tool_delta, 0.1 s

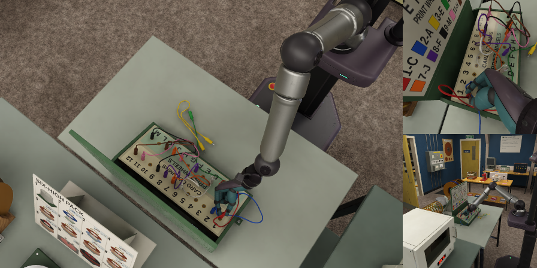R 60 1245 150, -16 54 -83, -77 46 44, 0, tips 1 39 122, 17 53 125, 7 45 63, -10 43 56, -22 42 50. Base. Camera 2192, -1 95 32, 100 1 0

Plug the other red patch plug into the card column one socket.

R498503504500500500501t515518495i502484493m500500500r500500500l501499501 B500500500
